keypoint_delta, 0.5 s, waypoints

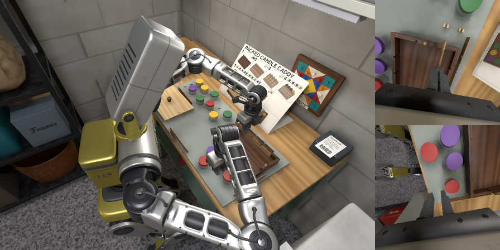R 119 699 402, 0 100 0, 85 0 52, 18. L 263 723 620, 0 100 0, 85 0 53, 2. Base. Camera 818, 0 74 67, 100 1 0

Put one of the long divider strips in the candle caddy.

R500500500 L498513478497500496504500501 B500500500
